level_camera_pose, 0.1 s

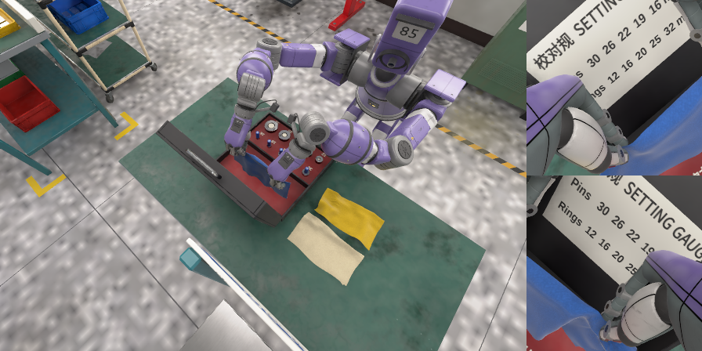R -79 735 460, 0 100 0, -51 0 -86, 0, tips 15 36 126, 23 49 125, 5 49 126, -13 47 122. L 42 735 357, 0 100 1, 77 -1 63, 0, tips 16 -37 125, 21 -50 126, 4 -48 125, -13 -47 122. Base. Camera 919, -1 89 45, 100 1 0
R480684365500600500449500414000t500500500i500500500m500500500r500500500 L511684339500600501577499563000t500500500i500500500m500500500r500500500 B500500500

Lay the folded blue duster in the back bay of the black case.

R477684367500600500449500414000t502524491i497488495m500493497 L507684341500600500577500563000t501481493i498512495m500504498
